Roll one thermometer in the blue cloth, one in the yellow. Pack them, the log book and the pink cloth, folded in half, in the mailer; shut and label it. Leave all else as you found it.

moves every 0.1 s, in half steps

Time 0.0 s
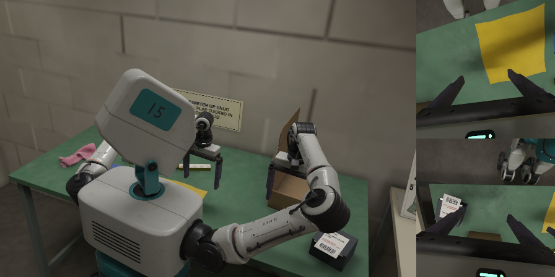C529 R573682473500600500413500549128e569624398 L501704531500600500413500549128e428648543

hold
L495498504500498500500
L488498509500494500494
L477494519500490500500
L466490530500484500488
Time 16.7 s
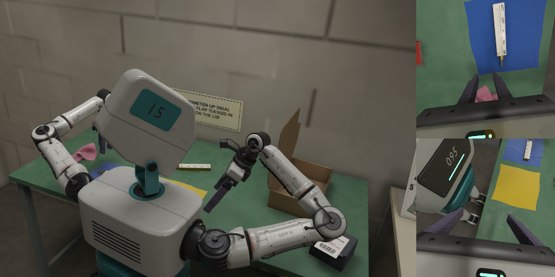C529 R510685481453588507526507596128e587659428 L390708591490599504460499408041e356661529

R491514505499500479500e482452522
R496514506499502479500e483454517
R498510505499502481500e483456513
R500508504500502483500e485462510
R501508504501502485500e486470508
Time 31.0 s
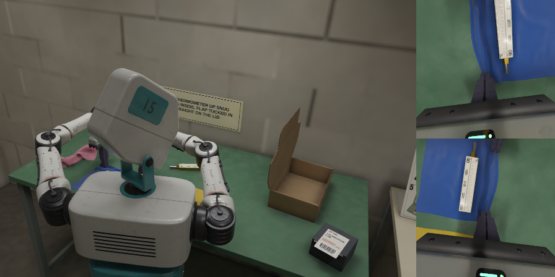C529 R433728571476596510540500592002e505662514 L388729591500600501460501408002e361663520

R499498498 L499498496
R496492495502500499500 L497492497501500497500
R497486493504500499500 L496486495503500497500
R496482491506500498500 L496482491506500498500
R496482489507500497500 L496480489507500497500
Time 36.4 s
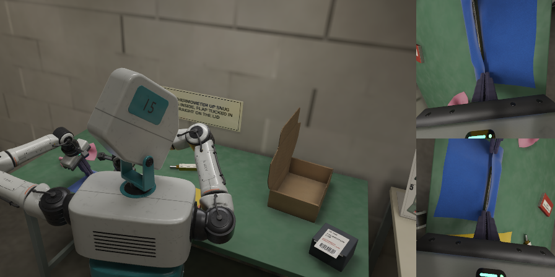C529 R422724548492587549536457583002e498641506 L378726568517591539464542417002e323670480

R499498496 L497492499
R499494496500500500510 L499492496500500500510
R499490498500500500507 L499492496500500500507
R499492498500500500513 L499492496500500500513
R499494498 L499494496
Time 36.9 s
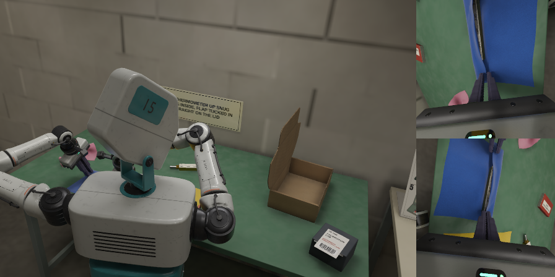C529 R422722547492587548536457583002e498640506 L377724567517591539464542417012e323670480

R499496496500500500520 L499496496500500500510
R499496496 L499496498
R499496498500500500516 L499496498500500500508
R499498498
hold
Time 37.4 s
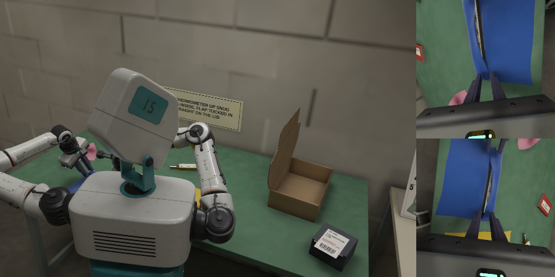C529 R422721546493587548536457583024e498640506 L377723566517591539464542417024e322669479

hold
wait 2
R499496498498500501500 L499494498
R497490497496500501500 L498488494496500501500
R497484493493500503500 L495480491493500503500
R496478489491500504503 L494474489491500504503
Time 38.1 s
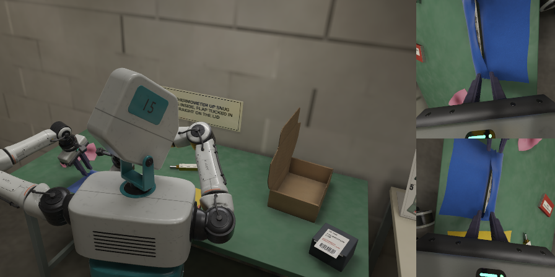C529 R421718545491589545537461585024e499639506 L376719565516592535463539415024e323669480

R494472483487500505500 L494468485488500507500
R490468478481500507506 L492464479482500509505e513474523
R489468476476500511500 L491464476476500511500e518468530
R489468476476500511500 L488466475475500512500
R490474478478500510500 L490472478478500510500
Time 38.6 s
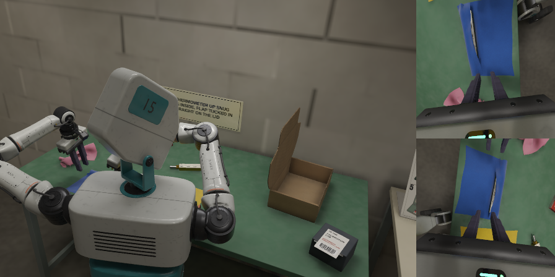C529 R419710539484595527539481590030e503640507 L374710559507598517461519410029e327662486

R490480480481500507500 L491478482481500507503
R495486487487500505500 L494486485485500506500
R496490491491500504503 L496492491491500505500
L499496496
L499498498498500501500
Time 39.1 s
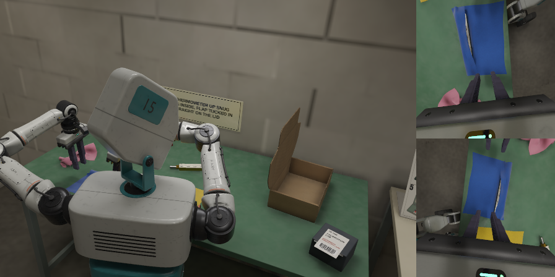C529 R418707536480596518540491591033e504641508 L372707556503600508460509409032e329660490

L500500500
hold
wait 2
R497504497 L499504496
R495510493498500501500 L495510493
R491518486496500501500 L491518488498500501500
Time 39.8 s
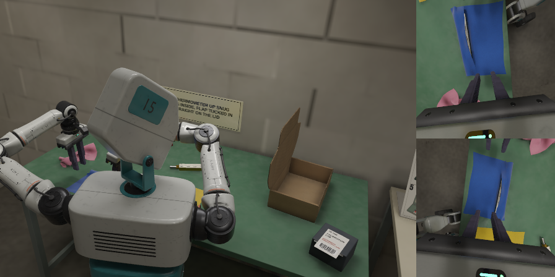C529 R417708535480596518540492591033e504642508 L372708555503600508460509409032e329660490

R488524481496500500497 L487526483496500501497
R484532474495500498500 L483534479494500502500
R480538469493500498496 L482538475494500502500
R479540467494500500500 L481542473494500502500
R480540469494500500500 L481542473494500502500
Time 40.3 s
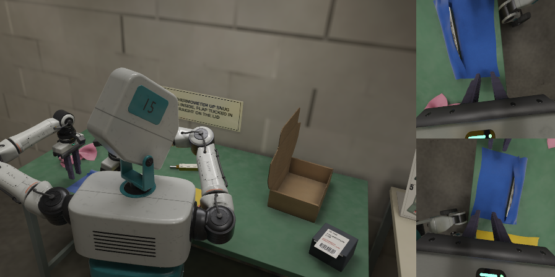C529 R413716529481597513540496592033e500646509 L368716550502600504460505408029e326664485

R482536475494500500500 L484538476494500502500
R487532482496500500500 L487534482
R492528486496500500500 L491528488496500501500
R495522491 L495524491
R497518497 L499520496
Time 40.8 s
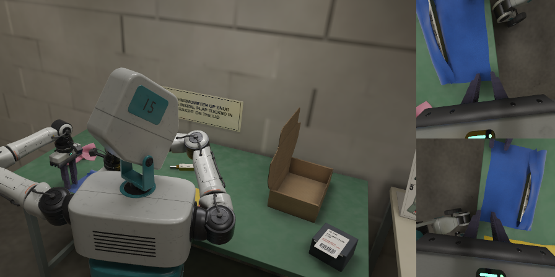C529 R409725523481598508540500592029e496650510 L365726545500600500460500408029e324667482

R499516498 L499516498
R500514500 L500512500
R500510500 L500510500
R500506500 L500508500
R500504500
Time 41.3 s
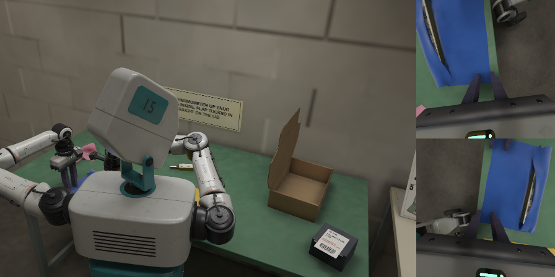C529 R409728523481598508540500592029e496651510 L365729545500600500460500408029e324668482

R500504500500500500497 L500504500500500500497
L500504500500500500496
L500504500500500500509
R500502500500500500496
hold
R500504500500500500503
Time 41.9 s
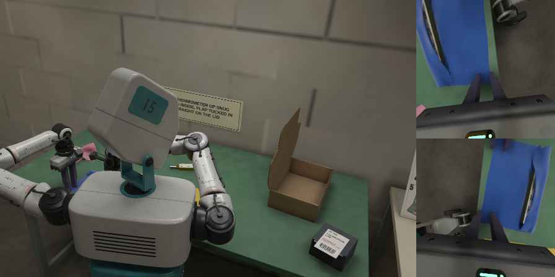C529 R409728523481598508540500592025e496651510 L365729545500600500460500408028e324668482

hold
hold
hold
hold
hold
R500502500499500498495 L500504500500500500495
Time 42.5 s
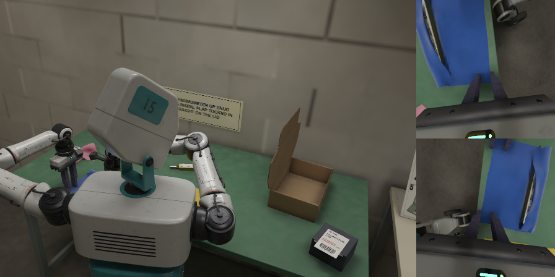C529 R409728523481598508540500592028e496651510 L365729545500600500460500408028e324668482

hold
R500504500500500500500
hold
L500504500500500500497
hold
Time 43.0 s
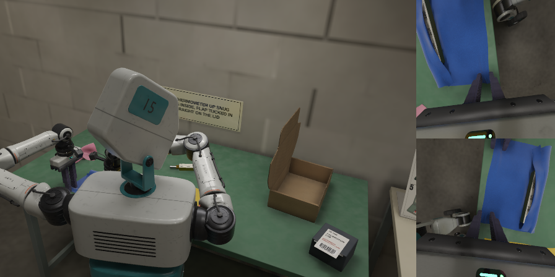C529 R409728523481598508540500592023e496651510 L365729545500600500460500408021e324668482

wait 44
R500502500500500500495 L500504500500500500495
hold
R500504500500500500495
R500504500500500500497
hold
hold
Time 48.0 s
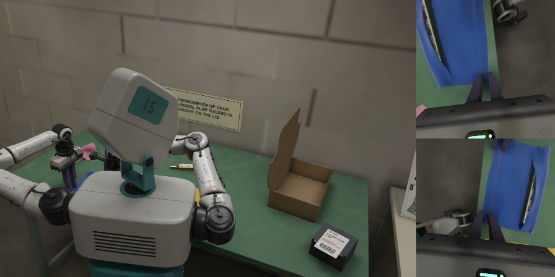C529 R409728523481598509540500592016e496651510 L365729545500600501460501408017e324668482

R501502502499500498495 L501504502498500501495
R501502504 L501504504
R502504506500500500497 L502504506500500500497
R502502506 L502504506
R502502506500500500497 L500504506500500500497
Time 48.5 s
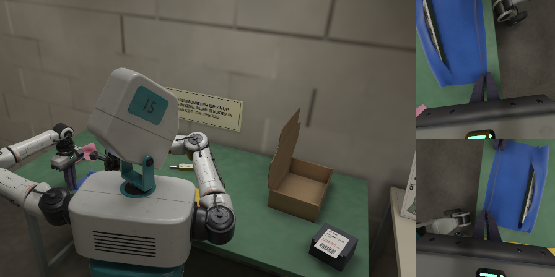C529 R409728524481598508540500592006e496651510 L365729545500600500460500408008e324668483

R503504507 L500504506
R503504507 L502504506500500500497
R503502507 L502504506
R503502507500500500497 L503504507
R503504507 L503504507500500500504
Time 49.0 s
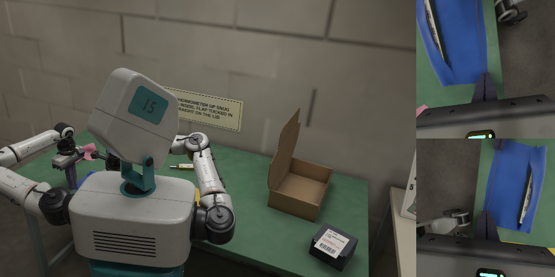C529 R410728525481598508540500592002e497652510 L366729547500600500460500408002e325668484

hold
R501504504500500500504
hold
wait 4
R501498502 L501498502
R501492504 L501492504
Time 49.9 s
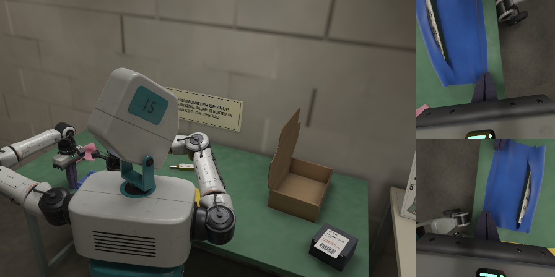C529 R410728526481598508540500592002e497652510 L366729547500600500460500408002e325667485

R502482506 L503482507
R505472507 L503472507e504486505
R506464511 L504466509e508480510
R505462513 L505464513
R506462517 L506464517
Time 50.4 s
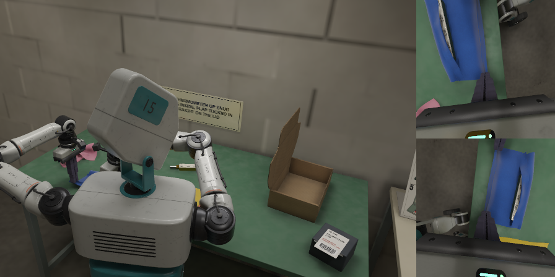C529 R411721528481598508540500592002e498649510 L367722550500600500460500408002e327664487

R509464518 L509464518
R510464522 L510468522
R512468525 L511470524
R513472529 L512472525
R514474531 L513476529
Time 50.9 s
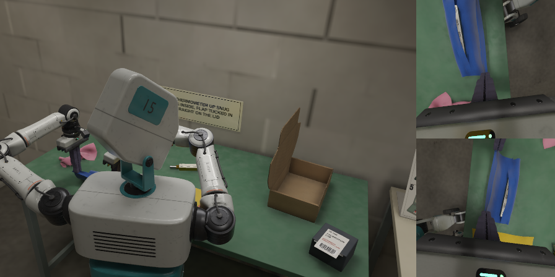C529 R414711535481598508540500592002e500647509 L370713556500600500460500408002e331660493

R515478533 L514480531
R515482535 L515484533
R515488535 L515488535
R516492537 L516490537
R517496539 L514496537
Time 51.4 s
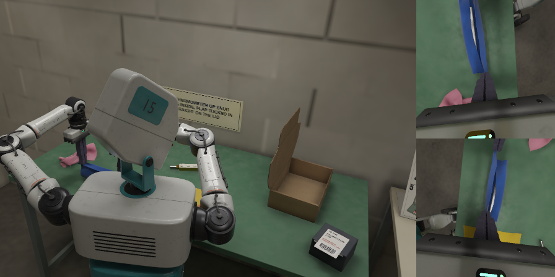C529 R418707544481598508540500592002e500647509 L374708565500600500460500408002e338657501

R517500539 L514500537
R516506537 L515506535
R516510537 L515510535
R516516537 L515514533
R515520535 L514518531
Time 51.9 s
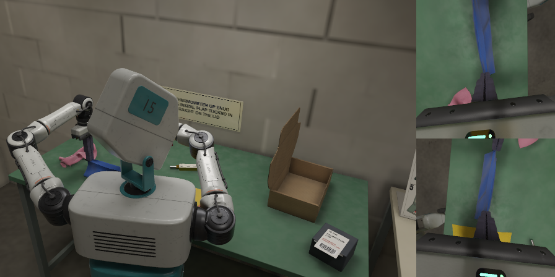C529 R422708554481598508540500592002e500650511 L377710574500600500460500408002e346656508

R514526531 L513524529
R511530528 L510528526
R508534522 L508530522
R507534519 L507534519e512504510
R508538514 L507536512
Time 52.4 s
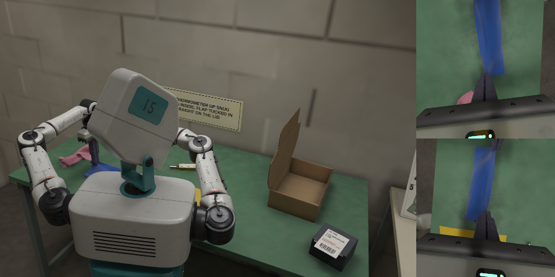C529 R426717562481598508540500592002e499656512 L381718581500600500460500408002e351658513

R506538511 L503536507
R502536506 L501536504
R501532502 L500530500
R500524500 L500522500
R500514500 L500514500
